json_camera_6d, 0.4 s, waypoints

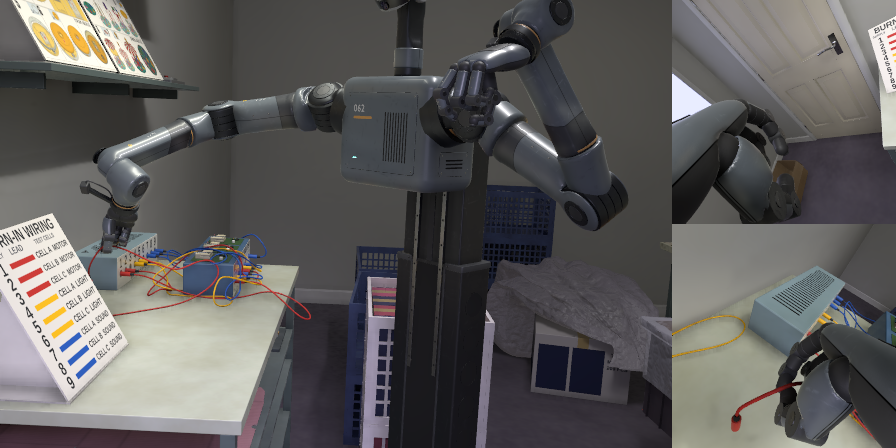R -549 71 1679, -28 96 7, -19 -12 97, 0, tips 16 41 106, 24 48 108, 6 45 63, -14 43 56. L 191 -149 1050, -20 98 4, 79 14 59, 10, tips 18 -28 107, 26 -65 109, 6 -44 75, -13 -40 67. Base. Camera 1307, 4 -99 -16
{"right": {"position": [-0.549, 0.071, 1.679], "rotation": [-0.941, -0.261, -0.216, -0.190, -0.124, 0.974], "gripper": 0.000, "thumb": [0.016, 0.041, 0.106], "index": [0.024, 0.048, 0.108], "middle": [0.006, 0.045, 0.063], "ring": [-0.014, 0.043, 0.056]}, "left": {"position": [0.191, -0.149, 1.050], "rotation": [-0.574, -0.152, 0.805, 0.793, 0.141, 0.593], "gripper": 0.010, "thumb": [0.018, -0.028, 0.107], "index": [0.026, -0.065, 0.109], "middle": [0.006, -0.044, 0.075], "ring": [-0.013, -0.040, 0.067]}, "base": [0.000, 0.000, 0.000]}

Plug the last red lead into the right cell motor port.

{"right": {"position": [-0.544, 0.122, 1.691], "rotation": [-0.933, -0.260, -0.251, -0.227, -0.116, 0.967], "gripper": 0.000, "thumb": [0.019, 0.047, 0.102], "index": [0.023, 0.041, 0.103], "middle": [0.006, 0.045, 0.063], "ring": [-0.013, 0.043, 0.056]}, "left": {"position": [0.190, -0.149, 1.050], "rotation": [-0.574, -0.152, 0.804, 0.793, 0.141, 0.593], "gripper": 0.010, "thumb": [0.017, -0.028, 0.107], "index": [0.025, -0.065, 0.108], "middle": [0.006, -0.044, 0.074], "ring": [-0.013, -0.040, 0.066]}, "base": [0.000, 0.000, 0.000]}
